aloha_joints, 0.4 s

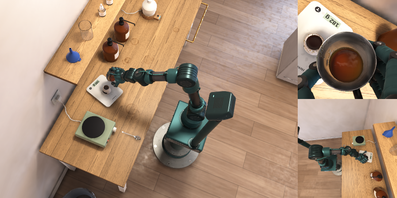R joints -10 15 112 15 17 69, 629 22 142, 61 -14 -78, 26 -90 36, 66, tips 0 -44 144, 35 30 146, 12 39 147, -12 40 147, -35 35 146. Camera 194 789 1797, 8 -39 -92, -93 -37 7
[-0.171, 0.257, 1.955, 0.258, 0.289, 1.197, 0.52, 0.000, -0.044, 0.144, 0.035, 0.030, 0.146, 0.012, 0.039, 0.147, -0.012, 0.040, 0.147, -0.035, 0.035, 0.146]

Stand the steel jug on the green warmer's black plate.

[-0.219, 0.136, 1.985, 0.147, 0.351, 1.286, 0.40, 0.000, -0.009, 0.135, 0.035, 0.021, 0.144, 0.012, 0.021, 0.144, -0.012, 0.021, 0.144, -0.035, 0.022, 0.145]
